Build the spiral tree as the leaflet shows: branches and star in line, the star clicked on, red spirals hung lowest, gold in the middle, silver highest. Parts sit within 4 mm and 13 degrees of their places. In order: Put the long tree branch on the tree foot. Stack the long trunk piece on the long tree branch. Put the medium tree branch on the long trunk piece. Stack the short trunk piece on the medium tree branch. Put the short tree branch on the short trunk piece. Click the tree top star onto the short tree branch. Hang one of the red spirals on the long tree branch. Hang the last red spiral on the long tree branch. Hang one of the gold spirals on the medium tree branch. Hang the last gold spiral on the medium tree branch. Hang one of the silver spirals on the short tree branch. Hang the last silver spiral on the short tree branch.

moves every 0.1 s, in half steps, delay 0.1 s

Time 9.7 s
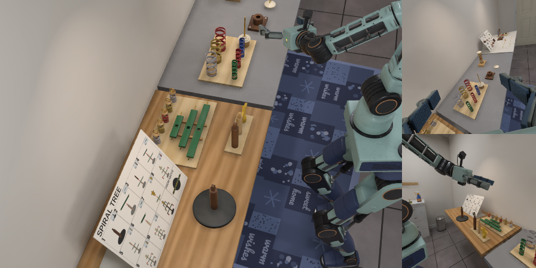C553 R551803598467536587594508532138e653737534

hold
B500498500
B501492500
B501484500
B502477500
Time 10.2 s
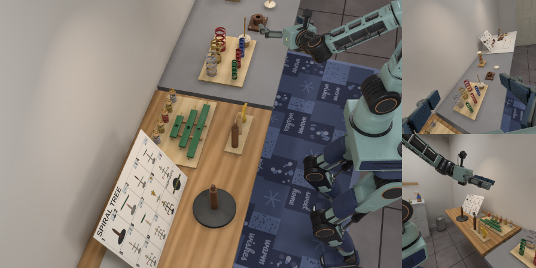C553 R551802601467536587594508533138e652737537

B502472500
B503470500
B503469500
B503470500
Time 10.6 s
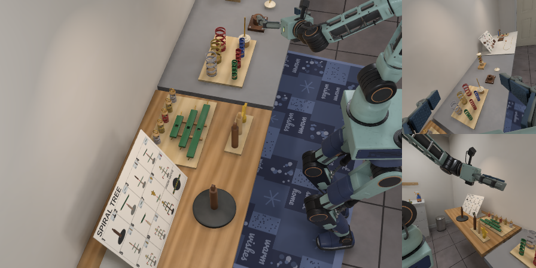C553 R550803614467536587594508533138e651737550

B502474500
B501480500
B501486500
B501493500
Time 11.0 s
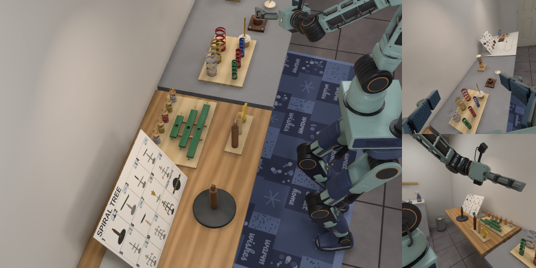C553 R550803624467536587594508533138e651737560

hold
hold
hold
hold
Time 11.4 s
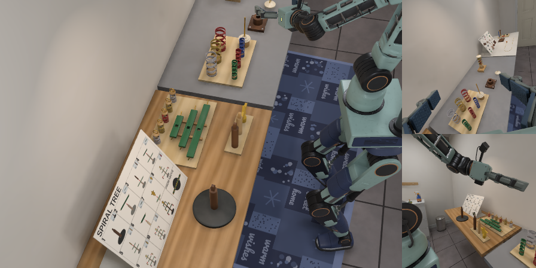C553 R550803624467536587594508533138e651737560

hold
hold
Re501502513
Re502502522
R497500501500500500460
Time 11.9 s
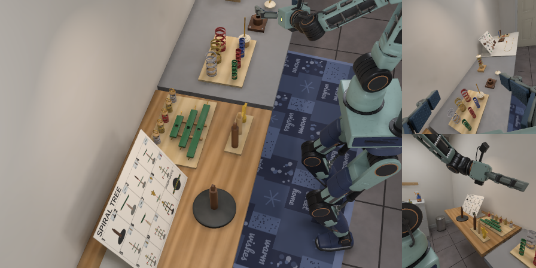C553 R550803624467536587594508533138e651737562

R484510498498498499460e482496508
R464524494498494499460
R435540491496488499460
R413552485493482495460
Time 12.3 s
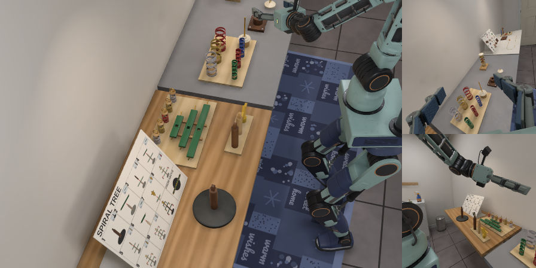C553 R542807623463538585593508537103e642735562

R402558476491478494460e415492486
R403556473490476494460e420496486
R404554466490472494461
R402556459488470493500
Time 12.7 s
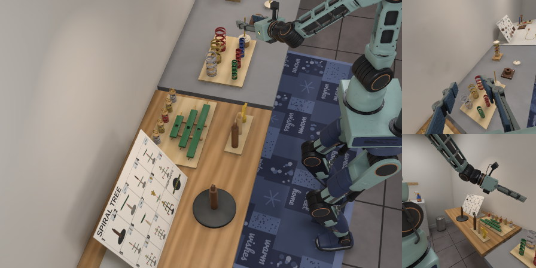C553 R520820617451546575585506552045e623734557

R405554456487468490500
R405552452487466489500
R408550449487464489500
R408550444488458487500
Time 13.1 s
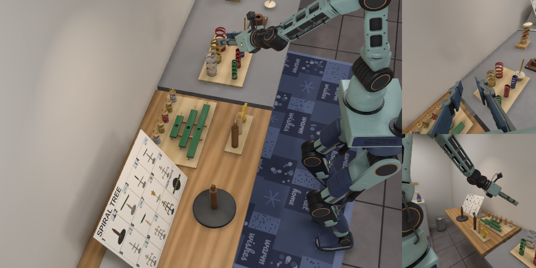C553 R499832607440556557571505570035e607737552

R409550441490454487500
R412550440491450486500
R429546444492452486500
R447538454494456487500
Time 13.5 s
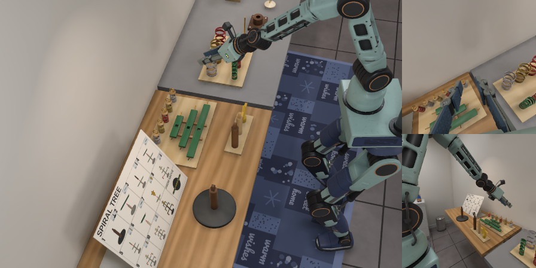C553 R481843595432566531544504590035e594741553

R454530458495456490500
R454532454496450488500
R456534455498444488500
R463538453501438487500e462534569
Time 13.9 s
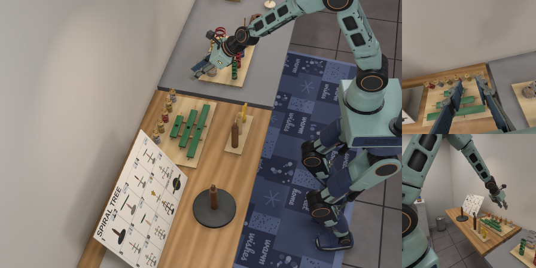C553 R472852586433574505510503599035e586746569

R470540456501434487500e456540556
R479540455503434488500e455542549
R490542460504436489500
R498542461506436490500
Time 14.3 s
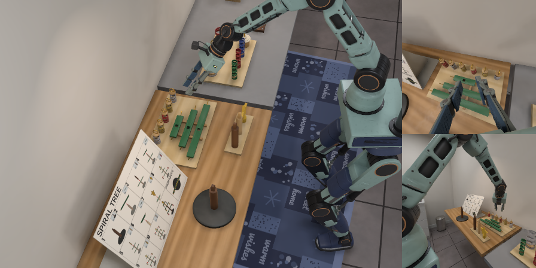C553 R467861576446581476462502592035e576755578

R504542463506436491500e451546515
R510546463507438492500e448546495
R515550461509438493500e448548484
R523552464511438494500e449546476
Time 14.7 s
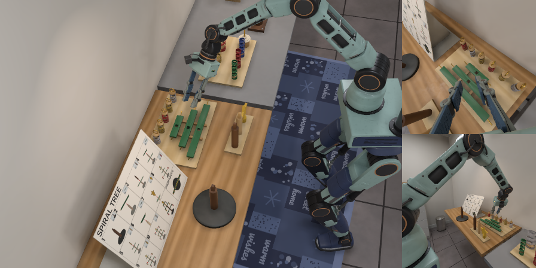C553 R469871568468586460423501564035e565765578

R528554466510438495500e453544471
R527548470507448498500e465536473
R524540477506462500500e475526477
R515522489504478500500e487514484
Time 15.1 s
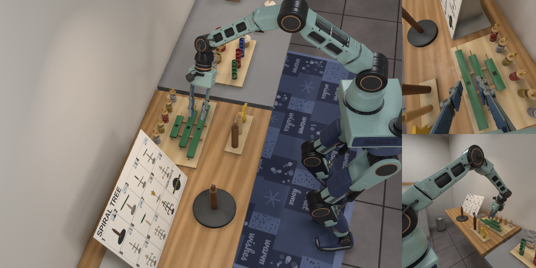C553 R475882561486589456404500529035e557773573

R506508496
R500500500500498500500
hold
R500500500
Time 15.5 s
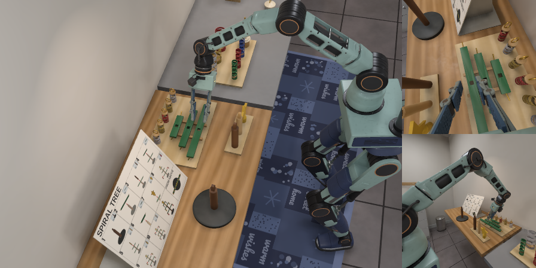C553 R476883561488589456403500525035e556774572

R501514503
R500534506
R499552508
R499560508
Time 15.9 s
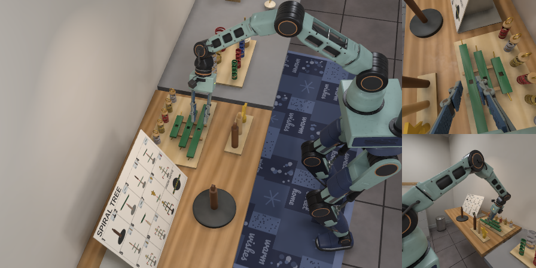C553 R476889562489589456403500525035e554778573

R500554504
R499544502
R500530500
R500512500
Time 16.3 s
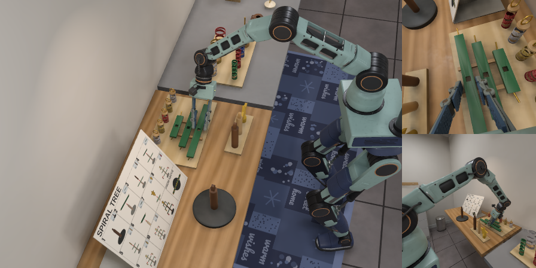C553 R476899563488589456403500525035e551783574

hold
hold
R498502499501500498465
hold
hold
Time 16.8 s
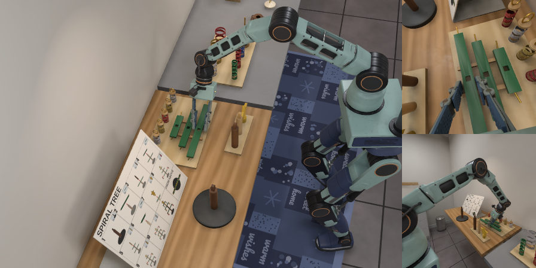C553 R476899563488589456403500525033e551784574

hold
hold
hold
hold
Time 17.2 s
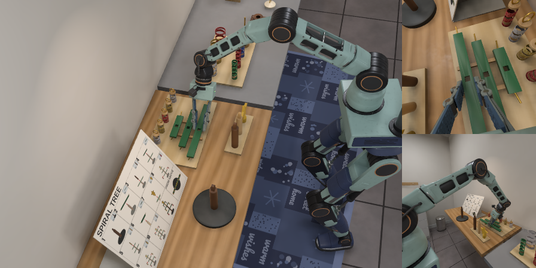C553 R475899562489589456403500525027e551784574

hold
R500484500
R503464497
R509442488
R517432474
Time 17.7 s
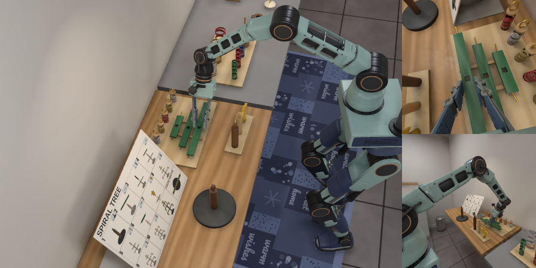C553 R476892561489589456403500525027e553779573

R526422455
R536420435
R543426424
R546432417
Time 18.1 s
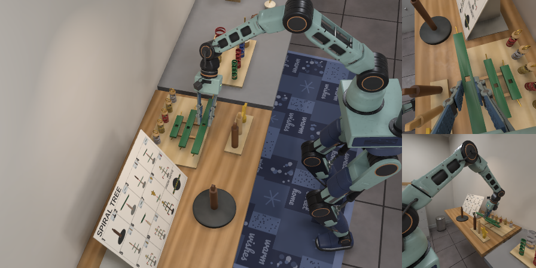C553 R484875548488589457403499526027e563763565

R547438413498500499500
R547444409
R546450406
R544454404501500498500
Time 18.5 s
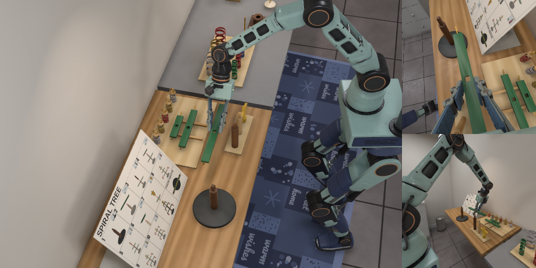C553 R494863528487589456403499526027e576752556

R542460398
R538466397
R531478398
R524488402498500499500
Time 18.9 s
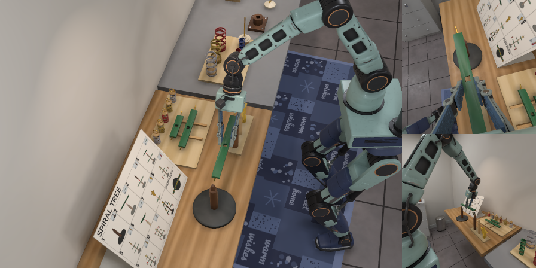C553 R502855506488589457404500526027e584746547

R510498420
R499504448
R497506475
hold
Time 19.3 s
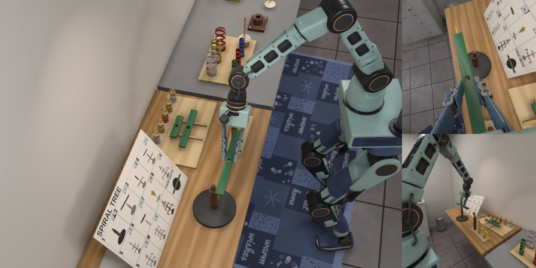C553 R503856494488589457404500526027e584747543

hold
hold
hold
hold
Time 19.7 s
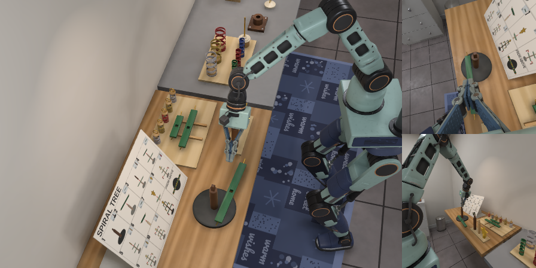C553 R503856494488589456404500526000e584747543

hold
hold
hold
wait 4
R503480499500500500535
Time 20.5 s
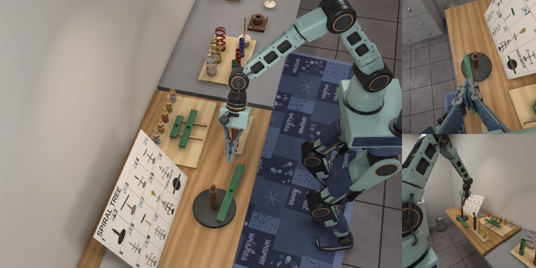C553 R503856494488589456404500526000e584747543

R505472498497502501500
R508516497492504503500
R509576495490504505500
R507606494490506505500
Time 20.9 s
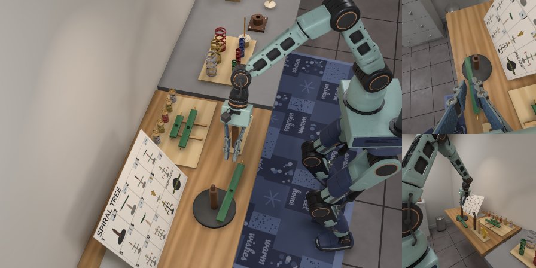C553 R505857493486587453404499528029e583747544

R507608498489506506500
R504602500489506506500
R502592501490506505500
R502572501492504503500
